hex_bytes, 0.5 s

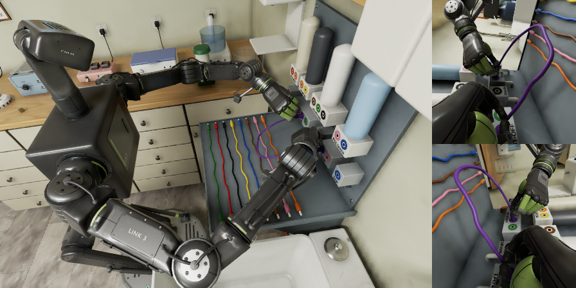R 247 548 474, 67 71 21, -13 -17 98, 0, tips 18 37 103, 20 52 106, 6 46 62, -11 43 56, -22 42 51. L 220 543 629, 71 70 -4, -10 17 98, 0, tips 17 -38 108, 19 -53 110, 7 -46 63, -10 -43 56, -22 -42 51. Base. Camera 676, -7 72 69, 100 9 0

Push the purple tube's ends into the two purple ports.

8588097A6800800800FFF8008008008008008008008008008008008008008008007F9809808800800800FFF7FD7F87F4800800800800800800800800800800800800801800804
